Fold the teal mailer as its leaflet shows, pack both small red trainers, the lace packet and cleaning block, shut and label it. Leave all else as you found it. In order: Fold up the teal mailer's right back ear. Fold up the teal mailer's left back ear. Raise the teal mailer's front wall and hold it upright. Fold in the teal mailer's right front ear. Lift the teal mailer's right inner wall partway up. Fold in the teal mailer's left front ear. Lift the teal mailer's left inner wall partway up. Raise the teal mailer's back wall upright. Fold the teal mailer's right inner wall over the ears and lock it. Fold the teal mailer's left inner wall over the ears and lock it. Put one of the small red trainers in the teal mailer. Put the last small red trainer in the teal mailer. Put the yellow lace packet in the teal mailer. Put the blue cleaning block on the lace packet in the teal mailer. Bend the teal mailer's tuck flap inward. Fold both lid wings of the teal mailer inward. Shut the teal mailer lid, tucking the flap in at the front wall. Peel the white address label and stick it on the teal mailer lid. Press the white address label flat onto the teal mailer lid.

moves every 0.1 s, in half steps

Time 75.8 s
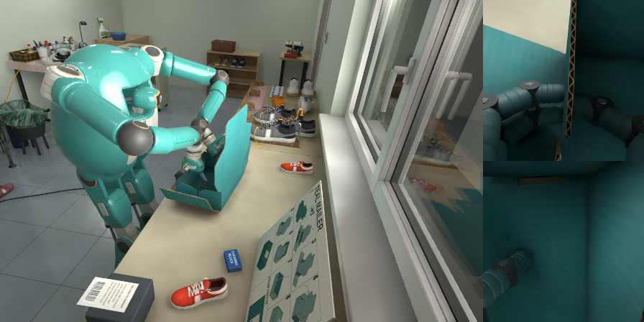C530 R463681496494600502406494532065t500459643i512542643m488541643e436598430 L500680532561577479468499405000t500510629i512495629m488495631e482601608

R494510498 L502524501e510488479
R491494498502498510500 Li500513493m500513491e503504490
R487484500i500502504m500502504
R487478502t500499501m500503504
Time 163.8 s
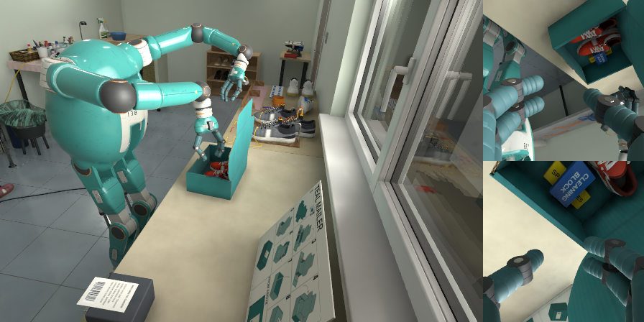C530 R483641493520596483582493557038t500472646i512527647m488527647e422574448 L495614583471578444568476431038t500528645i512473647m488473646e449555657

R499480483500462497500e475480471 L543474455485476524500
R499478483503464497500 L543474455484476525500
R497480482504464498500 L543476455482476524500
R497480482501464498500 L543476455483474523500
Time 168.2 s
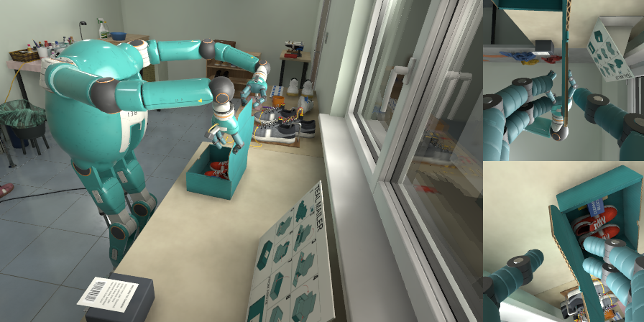C530 R499619468510592539417486554038t500472646i512527647m488527647e418573443 L518606541478543412597498475018t500517645i512482647m488483647e466569627

Lt500495500i500505500m500505500
Lt500496500i500505500m500505500
Lt500496500i500505500m500505500
Lt500496500i500505500m500505500
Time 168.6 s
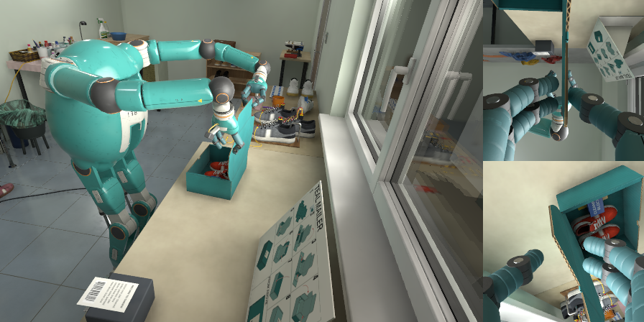C530 R499619468510592539417486554038t500472646i512527647m488527647e418573443 L518606541478543412597498475007t500512645i512488647m488488647e466569627

Lt500496500i500505500m500505500
Lt500496500i500505500m500505500
Lt500495500i500506500m500505500
Lt500497499i500503499m500503499
Lt500490495i500508496m500508496
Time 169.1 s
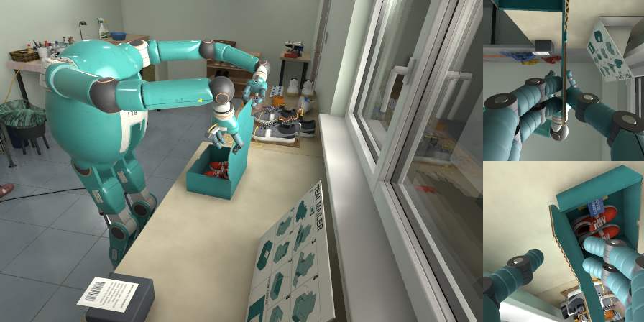C530 R499619468510592539417486554038t500472646i512527647m488527647e418573443 L518606541478543412597498475000t500509646i512492647m488493647e466569627

Lt500482489i500514492m500513492
L500500500498500499500t500480488i500516491m500515492
L494500500496500486500t500480489i500516492m500515493
L486502504494500474500
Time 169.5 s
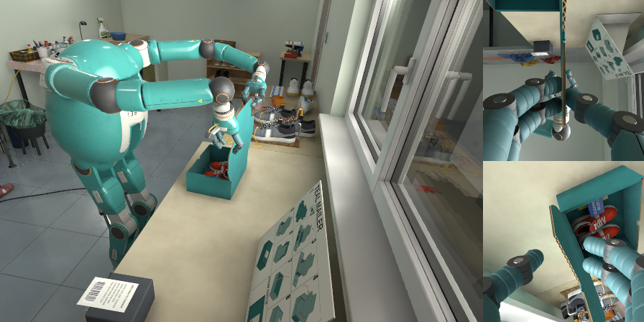C530 R499619468510591539417486554038t500472646i512527647m488527647e418573443 L518606541480542412597494475000t500508645i512493646m488494646e465569629

L482502506492500467500
L482504506490500465500
L483506504491500464500
L483508504491500464500
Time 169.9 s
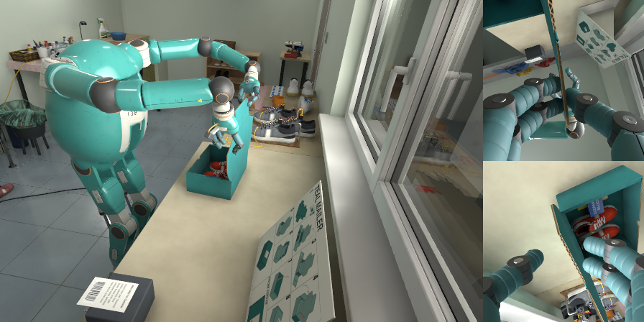C530 R499619468510591539417486554038t500472646i512527647m488527647e418573443 L514606542492540409591465476000t500508645i512492646m488495646e462569640

L483512504490500463500
L483514504491502464500i500519491m500512494
L486518504491502464500
L487520502491500464500m500510495
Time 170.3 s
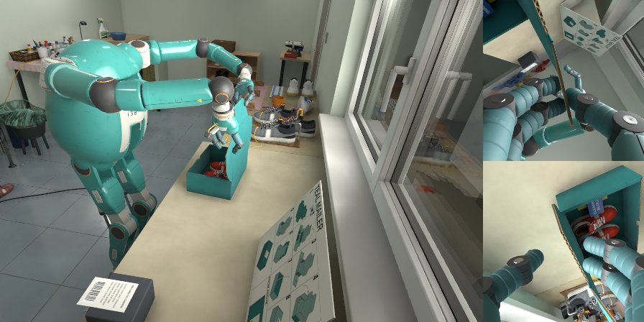C530 R498619468510591539417486554038t500472646i512527647m488527647e418573443 L511607543501534406578441480000t500509645i512491646m488497645e458572649

L487524502491500464500
L487526502491500464500
L490528502491502464500
L489528501491502464500
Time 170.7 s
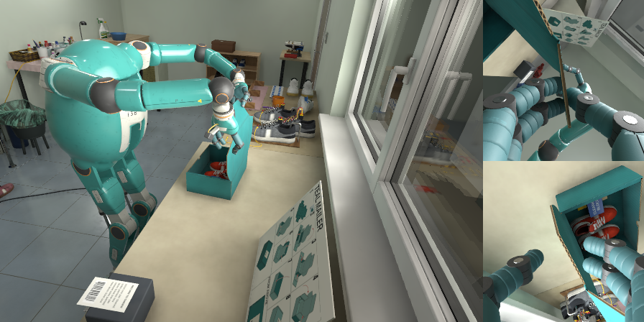C530 R498619468510591539417486554038t500472646i512527647m488527647e418573443 L508610544509526404559421485000t500509645i512493646m488496645e454579655

L490528499491500464500i500517492
L492526501490500465500
L493526499492502467500
L494526498492502467500
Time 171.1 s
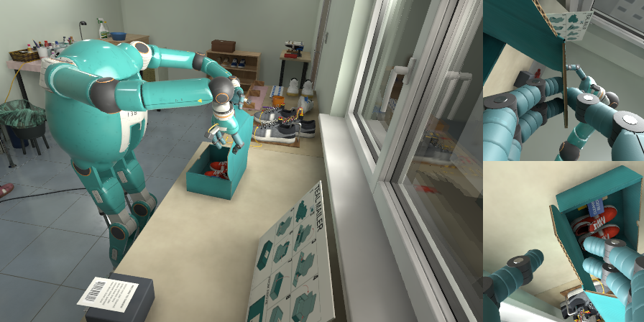C530 R498619468510592539417486554038t500472646i512527647m488527647e418573443 L506613544515516402537407490000t500509645i512494646m488495646e451591658

L494526498491500464500i500515493
L495528496490500465500e481564497
L497528497490500465500e482566493
L498526496490502465500e481570489
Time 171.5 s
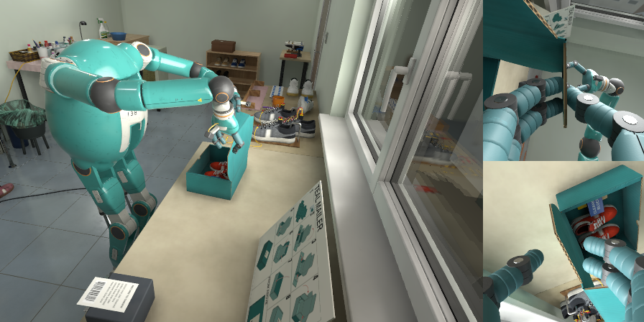C530 R499619468510592539417486554038t500472646i512527647m488527647e418572443 L505617544518505402511401497000t500509645i512494646m488495646e447603658

L498528496492502467500
L501524496490500465500
L501526496490500465500
L503526497492500467500t500483491i500511495m500510496
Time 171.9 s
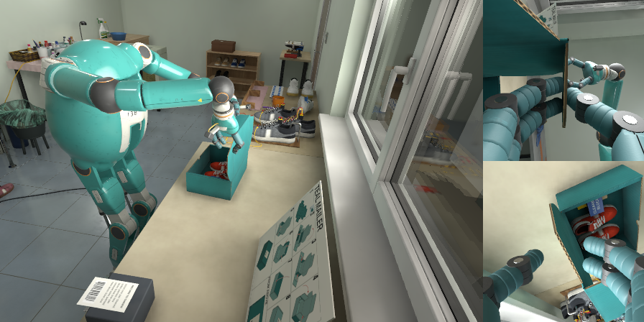C530 R499619468510592539417486554038t500472646i512527647m488527647e418573443 L505621544518493402485401504000t500509645i512494646m488495646e443617655

L503520497495500478500t500493497i500504498m500504498
Lt500501500i500499500m500499500
Lt500502500i500498500m500498500
Lt500503500i500497500m500497500
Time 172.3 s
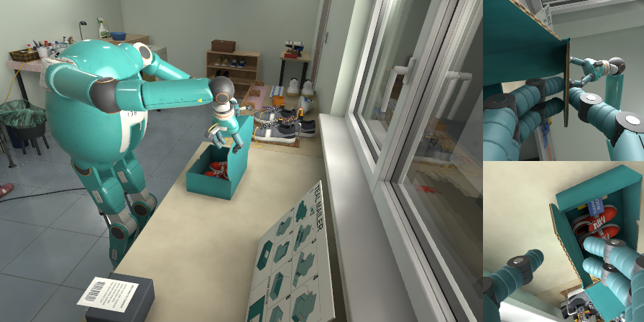C530 R499619468510592539417486554038t500472646i512527647m488527647e418573443 L506622545517491402478403505003t500513646i512493646m488493646e441622653

Lt500503499i500495500m500495500
Lt500503499i500493500m500493500
Lt500502499
Lt500501499
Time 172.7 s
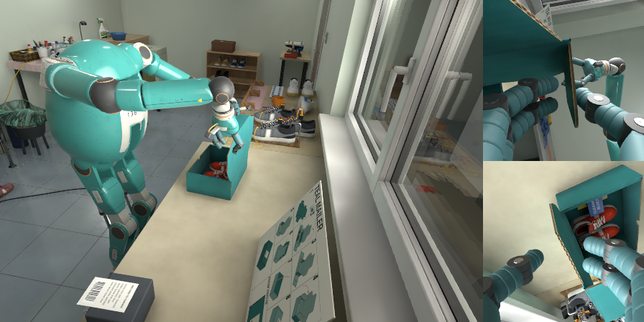C530 R499619468510592539417486554038t500472646i512527647m488527647e418573443 L506622544517491402478403505015t500519646i512487646m488487646e441622653

hold
Lm500499501
Lt500497500
Lt500496500
L500504497500500503500t500501500i500494501m500494500
